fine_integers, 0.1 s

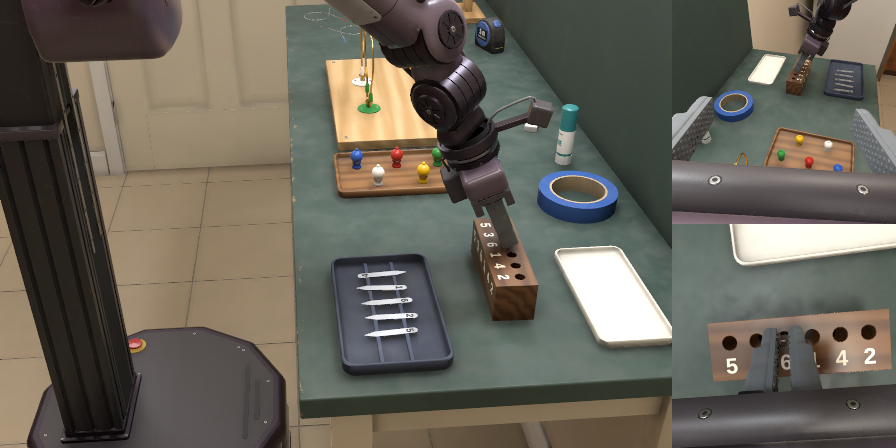R 562 -383 69, 40 -2 -92, -4 -100 0, 8. L 480 84 314, 25 -92 -29, -97 -24 -9, 110. Camera 308 -1204 615, 4 84 -53, 100 -6 -2
56156,-38301,6867,30674,-537,6346,813,48030,8359,31355,16042,-13384,12763,11000

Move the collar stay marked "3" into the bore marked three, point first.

56175,-38331,7558,30674,-539,6352,533,48035,8353,31343,16035,-13386,12775,11000
